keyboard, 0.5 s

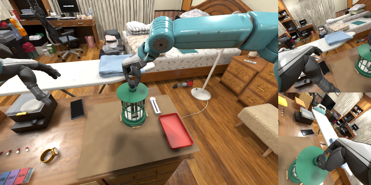R -29 282 382, 0 100 0, -75 0 66, 13, tips 15 27 124, 15 67 125, 7 43 64. L -275 232 283, 37 92 13, 34 0 -94, 96, tips 15 25 116, 21 -118 116, 4 -119 118. Base. Head -17 42. Camera 535, 0 67 75, 100 0 0

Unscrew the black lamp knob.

R> q52 x13 middle 0 1 -1
